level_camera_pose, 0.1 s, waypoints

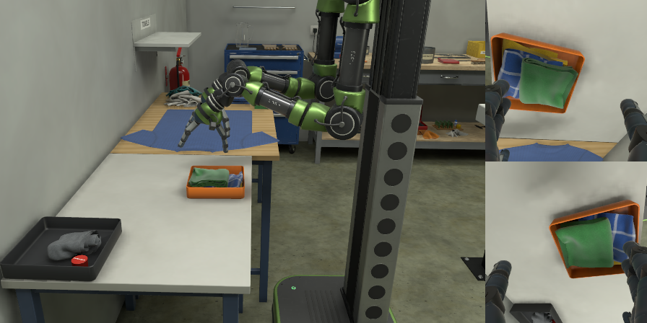R -122 495 1572, -18 97 -18, 97 15 -19, 126, tips 0 -75 146, 12 74 147, -12 74 147. L -124 495 1395, -17 97 18, -97 -14 -18, 126, tips 0 75 146, 12 -74 147, -12 -74 147. Base. Camera 686, 0 37 93, 100 -1 0
R469624643482597482597515481126t500500500i500500500m500500500 L469624599483597518403486482126t500500500i500500500m500500500 B500500500

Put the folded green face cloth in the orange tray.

R477618651474595484591519464126 L477618589475595517408481466126t500499500i500500501m500500501
